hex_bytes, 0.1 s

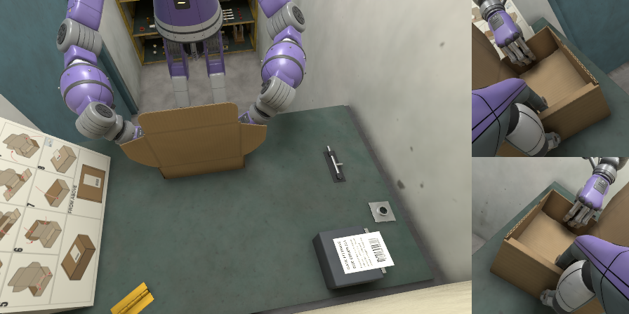R -245 659 426, 1 100 1, 99 -1 10, 4, tips 16 39 123, 20 57 124, 4 58 123, -12 59 119. L -5 659 461, 5 100 1, 97 -5 22, 4, tips 16 -39 122, 22 -57 124, 4 -59 124, -12 -61 120. Base. Camera 1557, -2 85 53, 100 3 0

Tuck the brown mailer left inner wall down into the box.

8008008007EC8007F2FFF7E674B86880484E8267FD85483B7F9822813800800800800800800FFF7E58CC88F8017978368047C881B7FE7EB80C800800800
